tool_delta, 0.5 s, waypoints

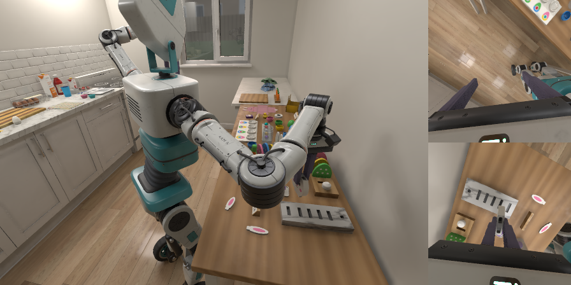R 276 445 530, 1 100 0, -100 1 -7, 17. L -256 208 1245, 0 100 0, 57 0 -82, 128. Base. Camera 591, -2 48 88, 100 4 0

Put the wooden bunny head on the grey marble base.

R523533533500500530483 L500500500500500500500 B500500500
